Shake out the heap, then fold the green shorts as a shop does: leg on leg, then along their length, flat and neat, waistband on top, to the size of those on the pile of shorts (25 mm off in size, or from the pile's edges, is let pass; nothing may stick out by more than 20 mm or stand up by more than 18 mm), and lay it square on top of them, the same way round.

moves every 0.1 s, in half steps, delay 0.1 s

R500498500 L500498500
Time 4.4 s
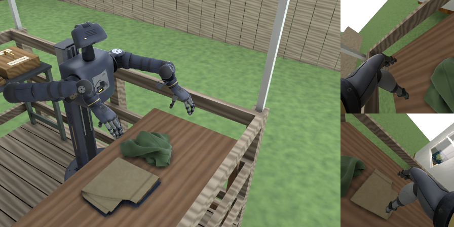C536 R435724527500600500588500452096t515488623i521606624m504606625r487607622l472604602e333684539 L517746598500600500412500548096t515512623i521394624m504394625r487393622l472396602e499729685

R511498506500498500500 L500496504500502500500
R526500516500494500500 L500494509500506500500
R540502523500490500500 L503494515500508500500
R549504528500486500500 L503494520500510500500
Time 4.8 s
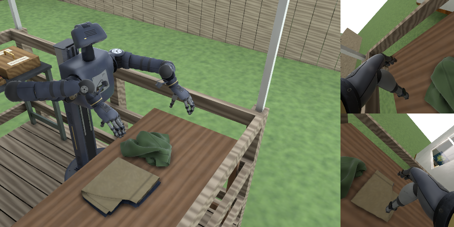C536 R440724529500600500590500456096t515488623i521606624m504606625r487607622l472604602e338681540 L518746600500600500414500551096t515512623i521394624m504394625r487393622l472396602e499729687

R556508531500484500500 L502492522500512500500
R562512532500482500500 L501492523500514500500
R566516534501482498500 L503490524500516500500
R568522538501480498500 L504490527500516500500
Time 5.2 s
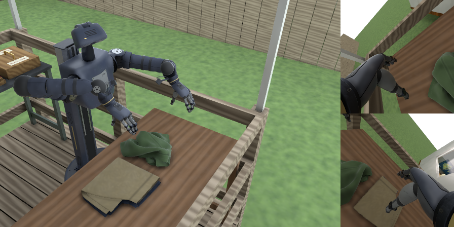C536 R453727537499600500595501468096t515488623i521606624m504606625r487607622l472604602e350675540 L518744605500600500420500560096t515512623i521394624m504394625r487393622l472396602e500730693

R570526539501478498500 L504488531500518500500
R571530537501476498500 L504488531499520502500
R571536537499476497500 L506488532499520502500
R569542536499476497500 L505488534500518500500
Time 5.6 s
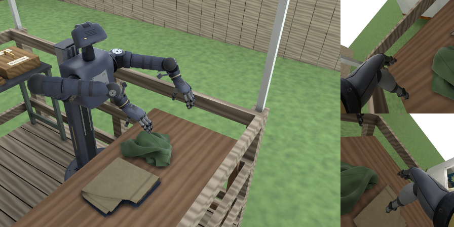C536 R469735545500600500599500485096t515488623i521606624m504606625r487607622l472604602e366674539 L519742612500600500430500571096t515512623i521394624m504394625r487393622l472396602e501731701

R566544534500476500500 L503488533500520500500
R561546530500474500500 L503488533502520501500
R558548528501474498500 L503488533502520501500
R553548523501476498500t500501500i500499500m500499500r500499500 L503488533500520500500
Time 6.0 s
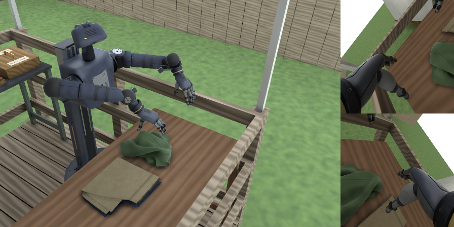C536 R483745552499600500600501505096t515488623i521606624m504606625r487607622l472604602e382679538 L520740619500600500441500581096t515512623i521394624m504394625r487393622l472396602e500731708

R547550522501478498500t500505502i500497501r500497500l500498501 L504488531500518500500
R542552519501480498500t500521504i500490503m500494501r500494500l500496502 L504488531500518500500
R536556517500482500500t500504501i500496501m500495500l500497502 L503490529500518500500
R531558514498484499500m500501500r500497500 L502490526500516500500
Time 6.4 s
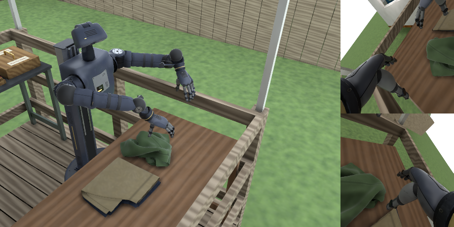C536 R492757556499600500598501520084t515501626i521598626m504602626r488601622l472601604e394687537 L521738626501600500453500588096t515512623i521394624m504394625r487393622l472396602e500732715

R528556512499486497500t500504501i500496501m500499500r500497500l500498501 L501492523500514500500
R522552509501488498500t500499499i500503499m500496500r500497500l500499501 L502492522499512502500
R519546507501488498500t500500499m500496500r500497500l500498501 L502492517499510502500
R512534504500490500500t500497498i500504498m500496499 L502492514500508500500
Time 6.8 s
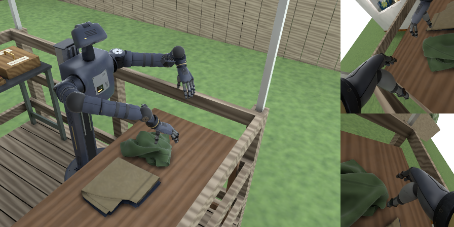C536 R498769559500600500595500530084t515498625i521596627m504599626r488598622l472599605e401696537 L521737631500600499462500592096t515512623i521394624m504394625r487393622l472396602e499732718

R504518502m500498500l500498501 L500494509
Ri500504498 L500496504500502500500
R499498502i500504498
R500498500t500504501i500507498m500499500
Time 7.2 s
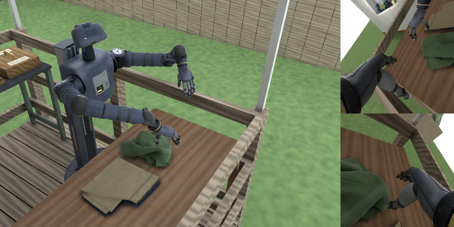C536 R498772559500600500595500532084t515497624i521595627m504597626r488597622l472597606e402698537 L521736632500600500464500593096t515512623i521394624m504394625r487393622l472396602e499732719

Rt500511501i500503499m500497500
Rt500499500i500504498m500500499
Rm500501500
R498496499 L498496499
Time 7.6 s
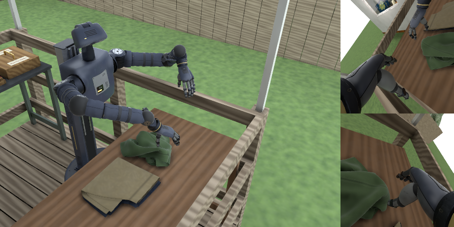C536 R498772559500600500595500532081t515500625i520595627m504596625r488597622l472597606e402698537 L521736632500600500464500593096t515512623i521394624m504394625r487393622l472396602e499732719

hold
R500496500
Rt500501500i501506498
Rt500510501i500504499m500497500
Rt501520501i500498500m500494500
R500498500499498497500t501526500i500492501m500492500
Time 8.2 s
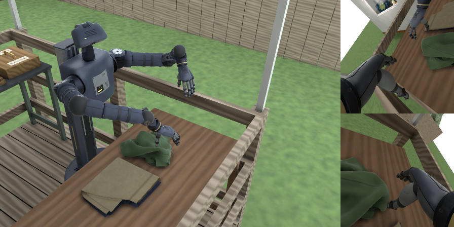C536 R498771559500600500595500532079t515502625i521596627m504596625r488597622l472597606e402698537 L521736632500600500464500593096t515512623i521394624m504394625r487393622l472396602e499732719

R501500498496496498500t500491499i500501498m500502500
R500502496492492498500
R500502496488488496500
R499502493485486494500
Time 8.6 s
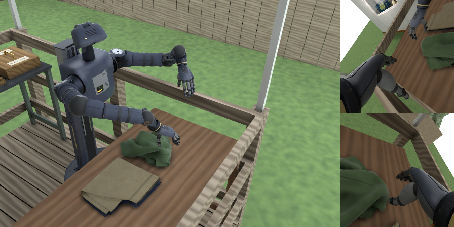C536 R499772558502600496593500536079t515501625i521594626m504596625r488597622l472597606e402698536 L521736632500600500464500593096t515512623i521394624m504394625r487393622l472396602e499732719

R501502489480482492500
R504502488476478490500
R504504488472474490500
R504504488467470490500
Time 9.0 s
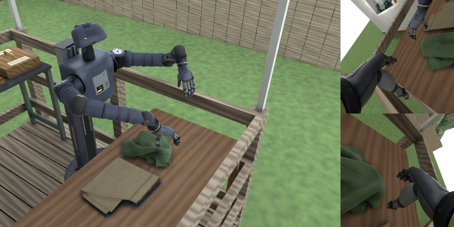C536 R499773555510598481587501550084t515497624i521596625m504596625r488597622l472597606e402697537 L521736632500600500464500593096t515512623i521394624m504394625r487393622l472396602e499732719

R506502488465466489500
R507500486462462487500
R509498487457458487500
R512496490454454485500
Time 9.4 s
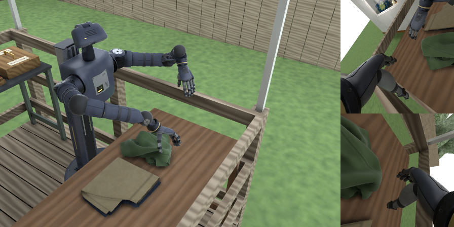C536 R501773551527587459571511570084t515497624i521596625m504596625r488597622l472597606e402697537 L521736632500600500464500593096t515512623i521394624m504394625r487393622l472396602e499732719

R514492494450450483500
R515490497447446484500e498502499
R517486502443442484500e499506497
R517484507439440482500e499504497
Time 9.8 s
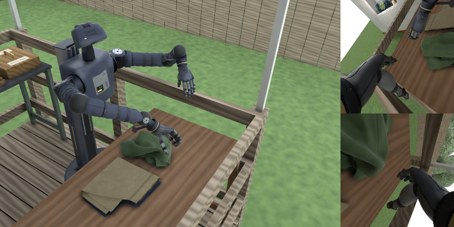C536 R506771550555563446543534584084t515497624i521596625m504596625r488597622l472597606e402697537 L521736632500600500464500593096t515512623i521394624m504394625r487393622l472396602e499732719

R517480515438436481500e498498499
R514478521436434480500e496500498 L499498502
R509472518437438478500
R498468508441444478500
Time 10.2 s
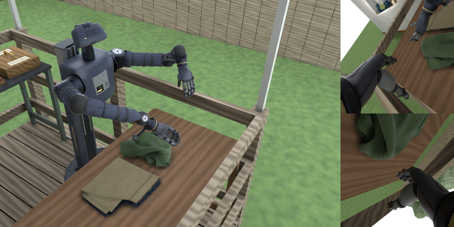C536 R511766554587528459511569571084t515497624i521596625m504596625r488597622l472597606e400696536 L521736632500600500464500593096t515512623i521394624m504394625r487393622l472396602e499732719

R482460486450456479500e463482490
R463450458464472479500e440474485
R442442429480490483500e414470480
R422440412495502484500e394476479
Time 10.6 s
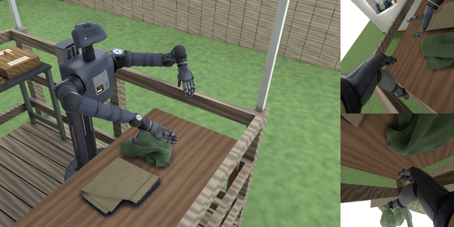C536 R505755549598503480507588547084t515497624i521596625m504596625r488597622l472597606e388690533 L521736632500600500464500593096t515512623i521394624m504394625r487393622l472396602e499732719

R408446413507508486500
R400458428514508490500
R398472445518508491500
R399488468522504493500e382528493
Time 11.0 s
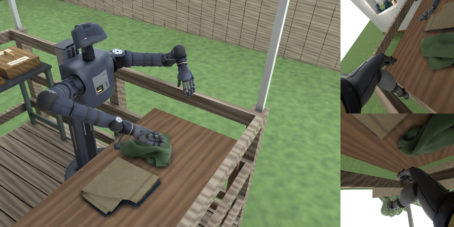C536 R485745532597495475518584551084t515497624i521596625m504596625r488597622l472597606e361689531 L521736632500600499464500593096t515512623i521394624m504394625r487393622l472396602e499732719

R405502491528500494500e386548494
R406518512534498495500e386568497
R419528530542500497500e402582501
R440534541557510498500e422594502
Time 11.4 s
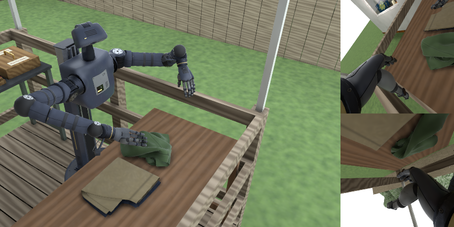C536 R465747531597496475521570568084t515497624i521596625m504596625r488597622l472597606e338702530 L521736632500600500464500593096t515512623i521394624m504394625r487393622l472396602e499732719

R463536546582522498500e437608503
R482536552605530498500e459618506
R497534562618532498500
R510526575622526500500
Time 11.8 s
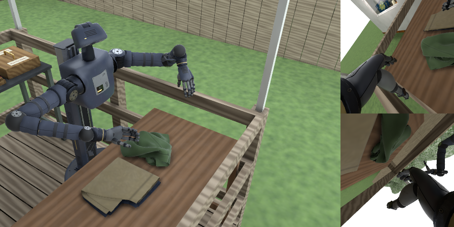C536 R457756542591517462536513592084t515497624i521596625m504596625r488597622l472597606e328727531 L521736632500600500464500593096t515512623i521394624m504394625r487393622l472396602e499732719

R526512579609518498500
R543498556567512492500
R554490517510510485500
R558488485468510483500e553562503
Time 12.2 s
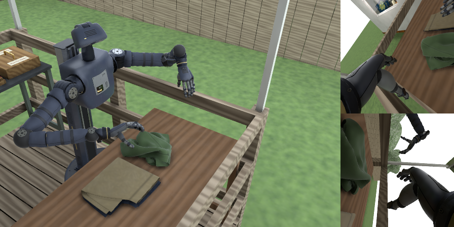C536 R464759555588536468546455577084t515497624i521596625m504596625r488597622l472597606e335749533 L521736632500600500464500593096t515512623i521394624m504394625r487393622l472396602e499732719

R553486471449512485500e550542499
R550484474445510489500e548532498
R549482480444508491500e551524497
R549480487443506493500e554518496
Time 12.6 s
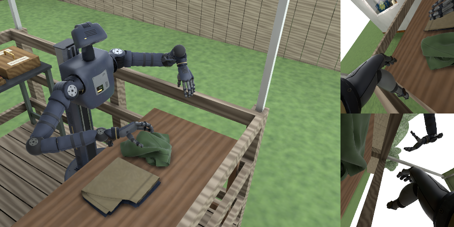C536 R476755550587513453549481585084t515497624i521596625m504596625r488597622l472597606e347757532 L521736632500600500464500593096t515512623i521394624m504394625r487393622l472396602e499732719

R551478493442506495500e556514496
R550476499444504495500e556510496
R550474504443502497500e556504496
R552474509445502498500e560500497
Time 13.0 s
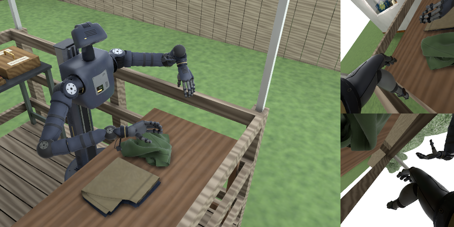C536 R487750548585487449552516584084t515497624i521596625m504596625r488597622l472597606e359759531 L521736632500600500464500593096t515512623i521394624m504394625r487393622l472396602e499732719

R556476513449502503500e564496498
R561488509465502511500e570486496
R564510499497506523500
R553536489534512534500
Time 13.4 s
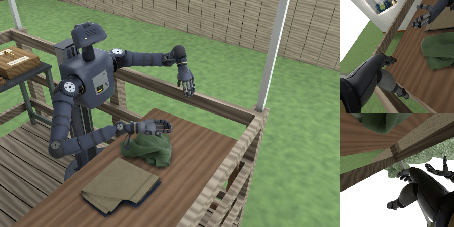C536 R500747550585477453552543574084t515497624i521596625m504596625r488597622l472597606e375756531 L521736632500600500464500593096t515512623i521394624m504394625r487393622l472396602e499732719

R537552485561516539500e551468497
R523556487574522539500e545464496
R512550490575526537500e538468497
R504546500571528537500e534472500
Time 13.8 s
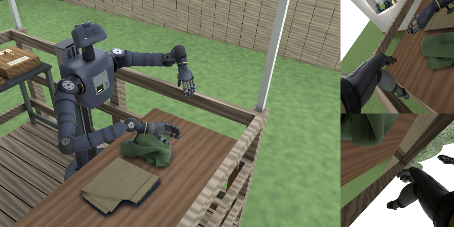C536 R507760547578525442554521582084t515497624i521596625m504596625r488597622l472597606e385749530 L521736632500600500464500593096t515512623i521394624m504394625r487393622l472396602e499732719

R500538504566528537500e531472501
R497532510561528534500e529474501
R494524512556528531500e527472500
R491516513551528531500e524472501
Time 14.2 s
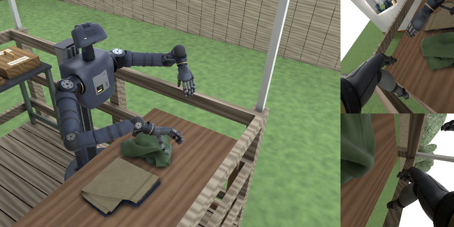C536 R506770549553570452568499573084t515497624i521596625m504596625r488597622l472597606e391743530 L521736632500600500464500593096t515512623i521394624m504394625r487393622l472396602e499732719

R490508515546528529500e521474502
R489504517541526526500e520472501
R489500517537524524500e517478502
R490496515534522522500e514482503
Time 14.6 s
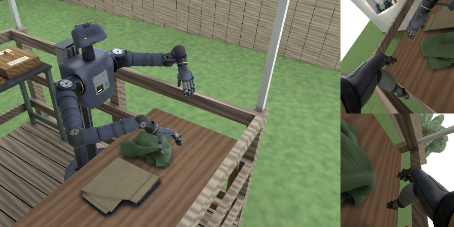C536 R503773553528592471583493556084t515497624i521596625m504596625r488597622l472597606e396738531 L521736632500600500464500593096t515512623i521394624m504394625r487393622l472396602e499732719

R492494516529520522500e514480503
R491492513526518520500e514482503 L500498500
R492492511521516516500e508488502
R494492511518514514500e508486502
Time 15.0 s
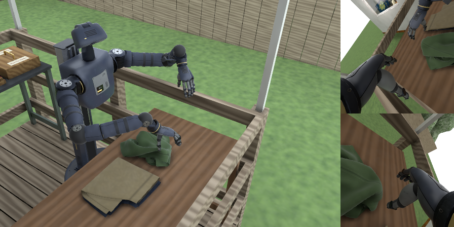C536 R500773557509599489591496542084t515497624i521596625m504596625r488597622l472597606e398734531 L521736632500600500464500593096t515512623i521394624m504394625r487393622l472396602e499732719

R495492509514512512500e508486502
R496492507511508508500
R497494505508506506500
R496496503504504505500
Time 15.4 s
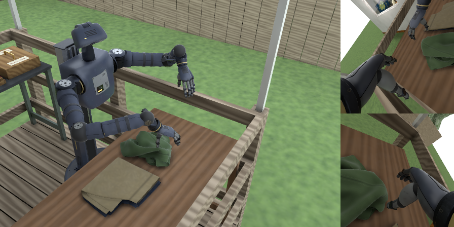C536 R499772559501600499594499534084t515497624i521596625m504596625r488597622l472597606e400732532 L521736632500600500464500593096t515512623i521394624m504394625r487393622l472396602e499732719

R498496499
hold
hold
R500508500500502500500
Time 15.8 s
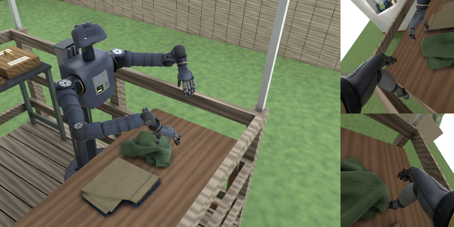C536 R499771559500600500594500533084t515497624i521596625m504596625r488597622l472597606e400732532 L521736632500600500464500593096t515512623i521394624m504394625r487393622l472396602e499732719

R500520500
R498532499500502500500
R499540497
R499546497501504498500
